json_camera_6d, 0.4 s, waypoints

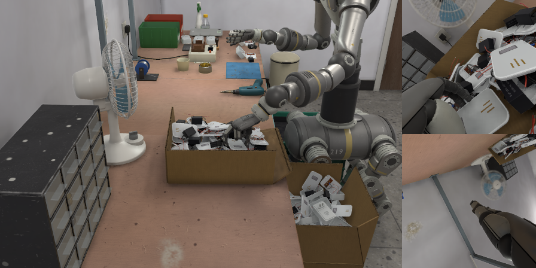R 141 -497 2058, -88 -46 10, -37 56 -74, 25, tips 47 87 62, 23 122 80, 4 129 86, -15 122 82, -33 103 72. L 120 30 1420, -15 91 38, 97 6 23, 53, tips 12 -9 104, 20 -74 105, 5 -75 105, -8 -36 47, -18 -35 42. Camera 1533, -1 -88 -48
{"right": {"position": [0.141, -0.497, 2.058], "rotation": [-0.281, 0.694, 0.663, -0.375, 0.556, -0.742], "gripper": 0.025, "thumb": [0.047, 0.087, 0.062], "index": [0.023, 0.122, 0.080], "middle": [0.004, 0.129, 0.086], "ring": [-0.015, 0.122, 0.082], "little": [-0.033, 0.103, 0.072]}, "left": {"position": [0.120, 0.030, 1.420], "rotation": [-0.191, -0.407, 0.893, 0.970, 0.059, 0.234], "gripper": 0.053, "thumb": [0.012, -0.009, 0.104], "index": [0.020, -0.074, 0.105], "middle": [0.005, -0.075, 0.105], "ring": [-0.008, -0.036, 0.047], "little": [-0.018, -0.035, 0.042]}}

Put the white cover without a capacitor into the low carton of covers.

{"right": {"position": [0.141, -0.497, 2.058], "rotation": [-0.281, 0.694, 0.663, -0.375, 0.556, -0.742], "gripper": 0.025, "thumb": [0.047, 0.088, 0.063], "index": [0.023, 0.122, 0.080], "middle": [0.004, 0.128, 0.086], "ring": [-0.015, 0.122, 0.082], "little": [-0.033, 0.103, 0.072]}, "left": {"position": [0.120, 0.040, 1.425], "rotation": [-0.191, -0.407, 0.893, 0.970, 0.060, 0.235], "gripper": 0.039, "thumb": [0.013, -0.023, 0.103], "index": [0.020, -0.067, 0.105], "middle": [0.005, -0.068, 0.104], "ring": [-0.009, -0.035, 0.047], "little": [-0.018, -0.035, 0.042]}}
